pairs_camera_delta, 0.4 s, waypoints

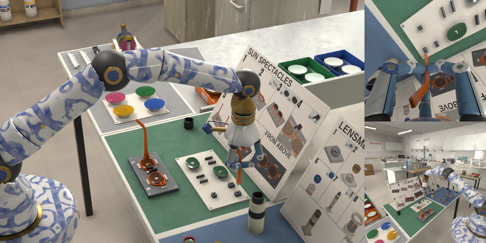R 154 120 1527, 1 84 54, 61 -43 66, 2, tips 0 -9 132, 9 5 133, -7 4 132. Base. Camera 1033, -1 -84 -54

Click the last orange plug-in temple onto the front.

position x=-30 y=-19 z=-7 rotation rx=+1.5 ry=+3.4 rz=-5.3 grip=+21 thumb thumb_x=+0 thumb_y=+22 thumb_z=-21 index index_x=-29 index_y=-17 index_z=-34 middle middle_x=+26 middle_y=-16 middle_z=-34 | base forward=+0 left=+0 turn_left=+0.0
